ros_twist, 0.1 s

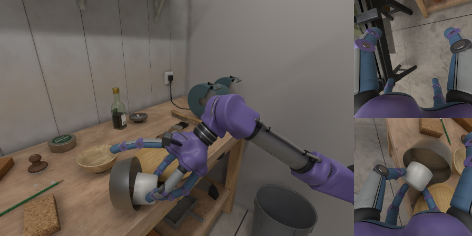R 686 -169 57, 63 26 -73, 18 -97 -18, 68, tips 0 -38 179, 140 0 161, -1 50 181, -32 0 179. L 466 413 332, 41 15 -90, 15 -98 -9, 195, tips 0 110 179, 110 0 179, 0 -110 179, -110 0 179. Camera 566 177 402, 16 -91 -38, -98 -18 1

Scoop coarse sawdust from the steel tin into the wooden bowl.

right_twist: {linear: {x: 0.087, y: 0.014, z: 0.030}, angular: {x: -0.18, y: 0.71, z: 0.00}}
right_gripper: {position: 0.053}
right_thumb: {thumb_x: 0.000, thumb_y: 0.000, thumb_z: 0.000}
right_index: {index_x: 0.000, index_y: 0.000, index_z: 0.000}
right_middle: {middle_x: 0.000, middle_y: 0.000, middle_z: 0.000}
right_ring: {ring_x: 0.000, ring_y: 0.000, ring_z: 0.000}
left_twist: {linear: {x: 0.000, y: 0.000, z: 0.000}, angular: {x: 0.00, y: 0.00, z: 0.00}}
left_gripper: {position: 0.195}
left_thumb: {thumb_x: 0.000, thumb_y: 0.000, thumb_z: 0.000}
left_index: {index_x: 0.000, index_y: 0.000, index_z: 0.000}
left_middle: {middle_x: 0.000, middle_y: 0.000, middle_z: 0.000}
left_ring: {ring_x: 0.000, ring_y: 0.000, ring_z: 0.000}
